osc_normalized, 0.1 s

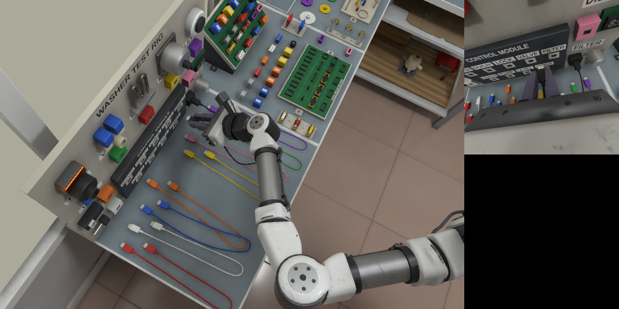R 891 126 172, 78 22 -58, 27 -96 0, 16. Camera 543 465 1095, 21 -34 -92, -72 -69 9

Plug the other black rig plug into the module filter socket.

[0.062, -0.037, -0.052, 0.000, 0.000, 0.000, 1.00]
